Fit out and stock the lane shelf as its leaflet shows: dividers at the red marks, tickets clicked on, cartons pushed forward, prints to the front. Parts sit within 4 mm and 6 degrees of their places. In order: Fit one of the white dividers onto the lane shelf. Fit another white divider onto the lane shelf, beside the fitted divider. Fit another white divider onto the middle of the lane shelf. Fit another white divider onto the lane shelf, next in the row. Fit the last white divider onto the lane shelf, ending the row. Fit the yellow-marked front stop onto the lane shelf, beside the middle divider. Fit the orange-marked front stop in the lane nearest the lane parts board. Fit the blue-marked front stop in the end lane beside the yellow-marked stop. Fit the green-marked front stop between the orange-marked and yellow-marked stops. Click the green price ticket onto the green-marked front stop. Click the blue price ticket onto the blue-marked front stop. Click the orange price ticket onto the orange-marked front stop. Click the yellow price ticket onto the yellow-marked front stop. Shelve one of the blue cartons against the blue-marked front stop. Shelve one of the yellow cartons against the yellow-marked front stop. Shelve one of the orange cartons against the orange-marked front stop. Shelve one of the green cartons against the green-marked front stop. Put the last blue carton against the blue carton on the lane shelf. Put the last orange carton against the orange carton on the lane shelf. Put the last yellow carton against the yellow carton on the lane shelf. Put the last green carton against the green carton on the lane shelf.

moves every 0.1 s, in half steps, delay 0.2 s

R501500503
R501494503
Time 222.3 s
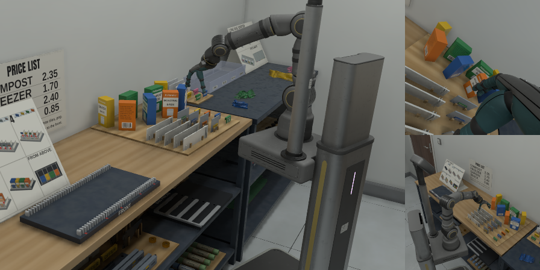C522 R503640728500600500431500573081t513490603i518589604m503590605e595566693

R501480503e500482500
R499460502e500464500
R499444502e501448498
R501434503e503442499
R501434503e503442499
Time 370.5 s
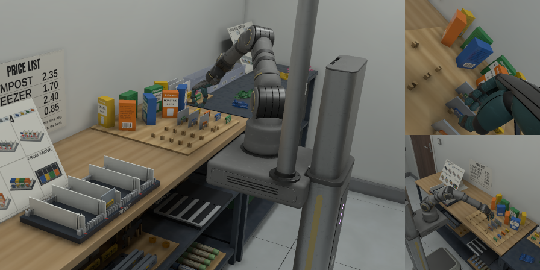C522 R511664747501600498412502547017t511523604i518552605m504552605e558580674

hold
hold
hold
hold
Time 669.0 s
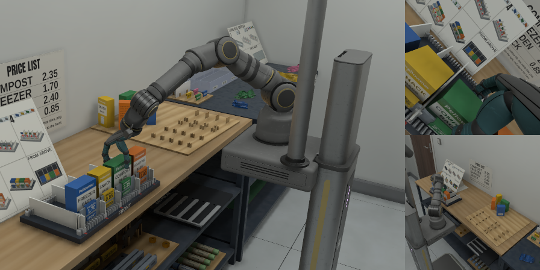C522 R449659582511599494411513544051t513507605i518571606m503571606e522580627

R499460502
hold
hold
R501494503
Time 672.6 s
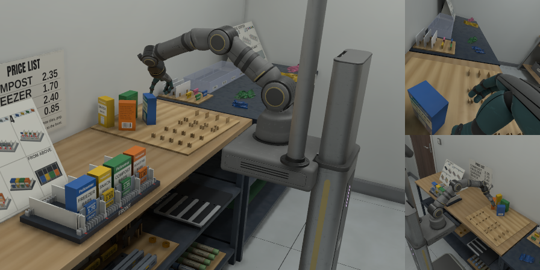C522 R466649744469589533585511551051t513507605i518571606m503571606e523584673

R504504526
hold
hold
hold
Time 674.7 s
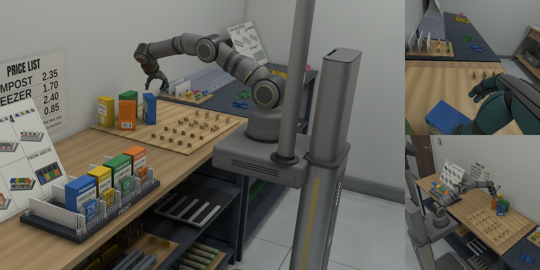C522 R456651756470588536589512544051t513507605i518571606m503571606e511589682

hold
hold
hold
hold
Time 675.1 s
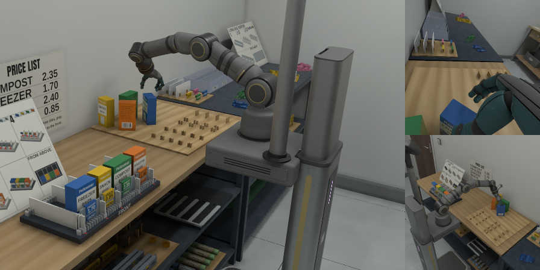C522 R455650756470588537589512543051t513507605i518571606m503571606e509589683

hold
hold
R503514499
R504528500500502500500
R504542500
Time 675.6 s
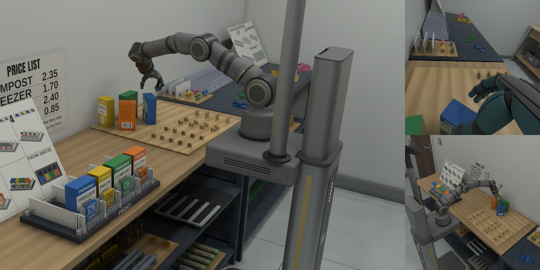C522 R454651756470588537589512543051t513507605i518571606m503571606e509590683

R504548500
R503548499
R503544499
R502530501
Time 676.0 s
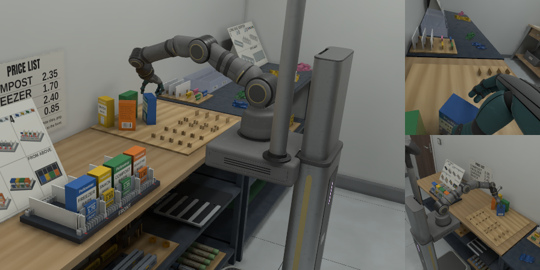C522 R455657756471588537590512543051t513507605i518571606m503571606e508592683

R502516501
hold
hold
hold
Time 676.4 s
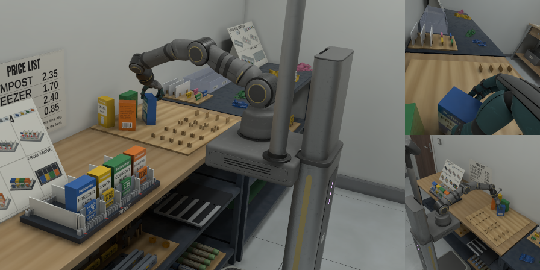C522 R455661756471588537590512543051t513507605i518571606m503571606e508593683

hold
Rt500505500i500496500m500495500
hold
Ri500496500m500495500
Rt500504500i500495500m500494500
Rt500504500i500495500m500494500
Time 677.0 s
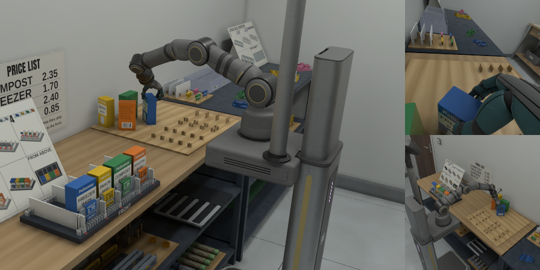C522 R455661756471588537590512543043t513511605i518568606m503566606e508593683

Rt500504500i500495500m500494500
Rt500499500i500494500m500500499
Rt500504499i500497499m500498499
Rt501513498i499492498m500495498
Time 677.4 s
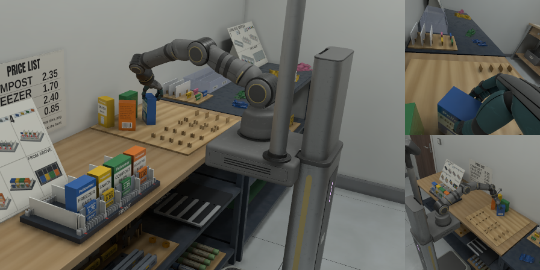C522 R455661756471588537590512543038t513512605i518563606m503563606e508593683

Rt501523495i499488497m500492498
R500490500t502525494i499486496m500491497
R500474500i500485496
R500450500m501490497
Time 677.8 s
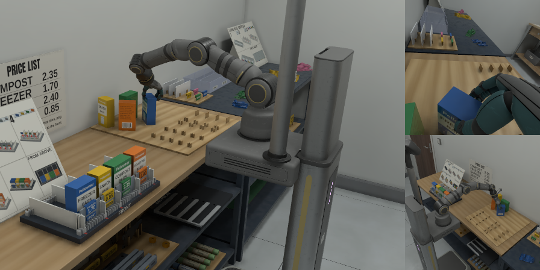C522 R455661756471588537590512543035t513514604i517562605m503562605e508593683

R500422500
R502398501m500491498
R502384501
R501378494
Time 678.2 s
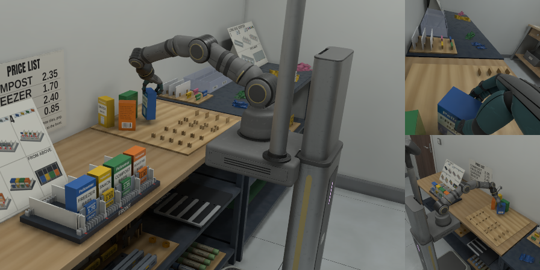C522 R455652756470588537590512543034t513515604i518561605m504562605e509589683

R499376482500494500500
R493386456500484500500
R488408421500470500500
R484434391500460500500
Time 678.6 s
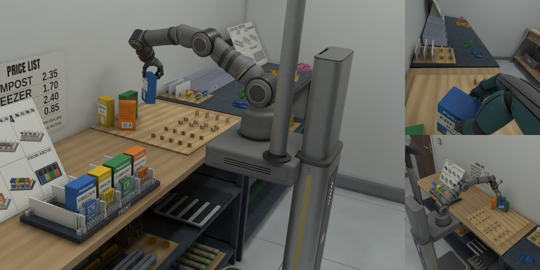C522 R455633754469588536588512545034t513515604i518561605m503562605e512582680

R483454373500454500500e563408435
R482468364498450499500
R481472361498448499500
R479474361498448499500
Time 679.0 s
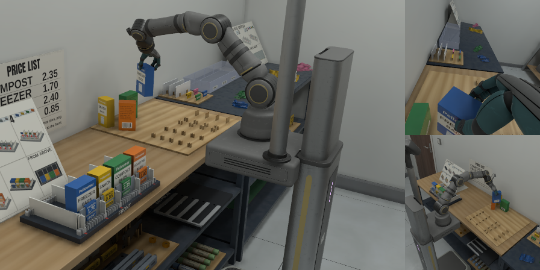C522 R451624736462588528576512564034t513515604i518561605m503562605e520568670

R477474360498448499500
R477474360498448499500
R477474360500448500500
R479474361500448500500
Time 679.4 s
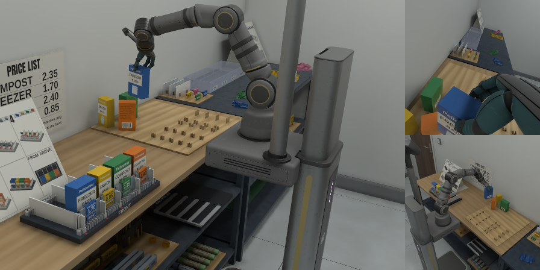C522 R448620714456588516555512582034t513515604i518561605m503562605e529560662

R479476361500448500500
R479478362498448499500
R477480362498448499500
R477484362498448499500
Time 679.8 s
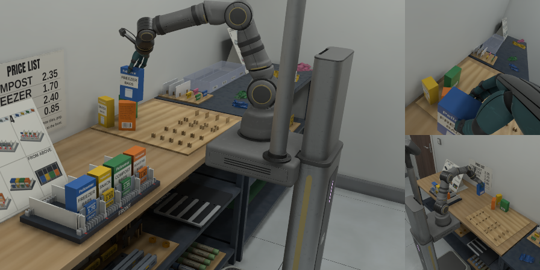C522 R444617691453588504530512595034t513515604i518561605m503562605e536556657

R477488362500448500500
R477490362500448500500
R477496362500448500500
R477500362498446499500
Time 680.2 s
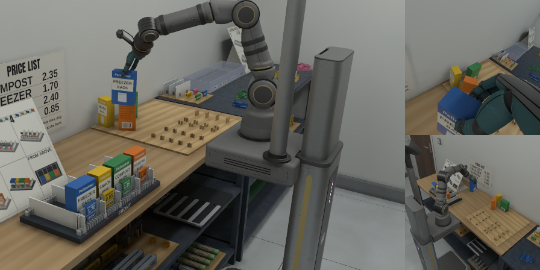C522 R440615669454588491503512599034t513515604i518561605m503562605e540554653

R475504361498446499500
R475508361498448499500
R475512361499448502500
R475514361499448502500m501490497
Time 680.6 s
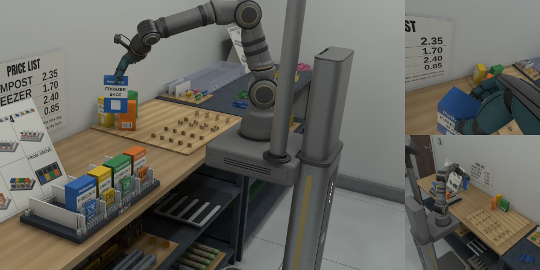C522 R436615647459589478475512596034t513515604i518561605m503562605e539555651

R475516361499448502500
R475518361498448499500
R475518361498448499500
R475518361498446499500
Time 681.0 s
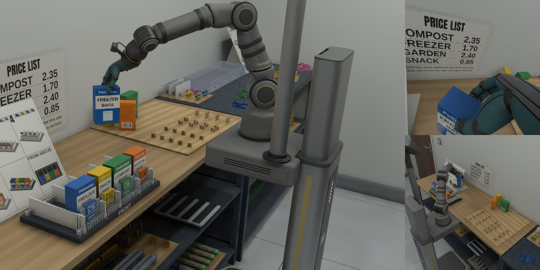C522 R432618625466588468450512586034t513515604i518561605m504562605e534557648

R475518361499446502500
R475518361499448502500
R475516361499448502500e439546476
R475516365497450501500e435552474
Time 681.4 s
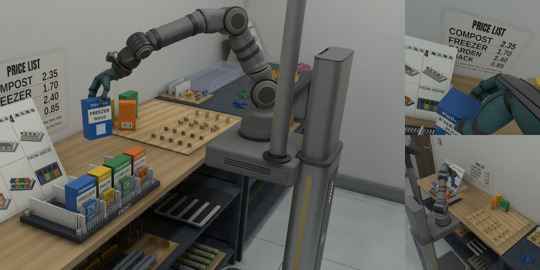C522 R428621602477589460428512568034t513514604i518561605m504561605e526561645

R476516374497452501500
R479512393497458501500
R484510417499468502500
R489506445499478502500
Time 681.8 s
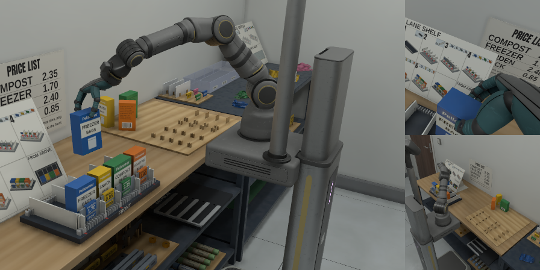C522 R425624582488588455413512547034t513514604i518561605m504561605e516570640

R493502471
hold
R499498497498498499500
hold
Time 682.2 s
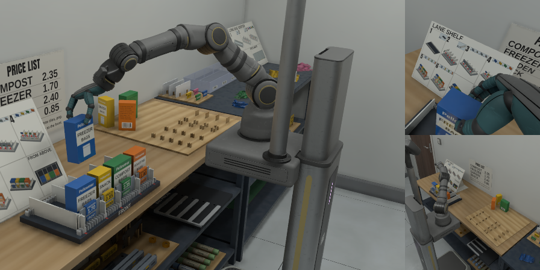C522 R423625574492588454408512538034t513514604i518561605m504561605e513574638

R501498503
hold
B499504500
B495516500
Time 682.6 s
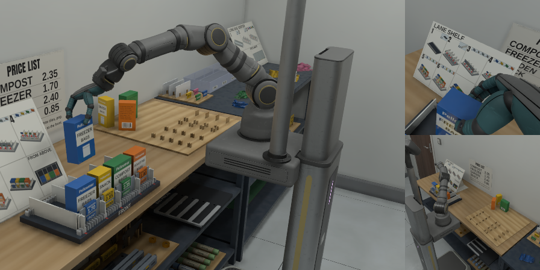C522 R423625574493588453408513538034t513514604i518561605m504561605e513574638

B490531500
B486542500
B486544500
B488538500
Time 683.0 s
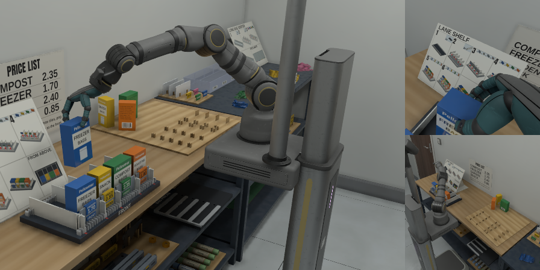C522 R422625563493588453408513538034t513514604i518561605m504561605e511574626

B493524500
hold
hold
hold
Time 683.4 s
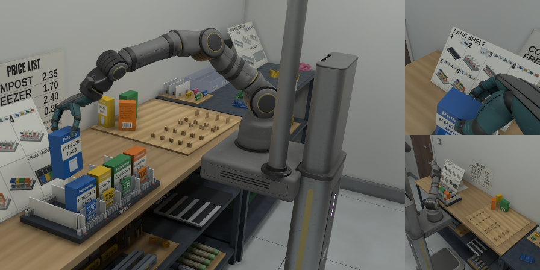C522 R420625551493588454408512538034t513514604i518561605m504561605e510574615

hold
hold
hold
hold
